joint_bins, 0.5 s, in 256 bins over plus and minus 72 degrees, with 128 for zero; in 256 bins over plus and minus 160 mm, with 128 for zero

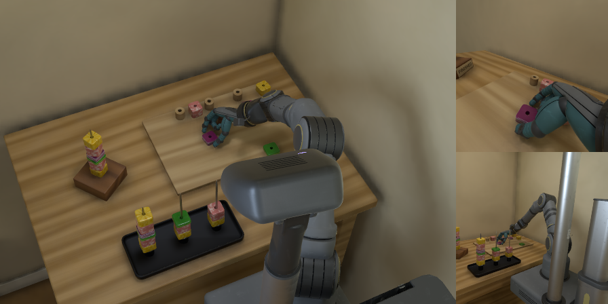R joints 30 41 16 92 58 40 -60, 572 -4 27, -8 57 -82, 99 15 0, 27, tips 13 12 105, 13 66 105, 5 37 62. Torso joints 455. Base. Camera -440 434 1368, 56 -27 -79, -41 -91 2

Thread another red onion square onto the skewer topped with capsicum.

128 128 128 128 128 128 128 56 128 133 128 128 122 128 128 128 128 128 128 128 128
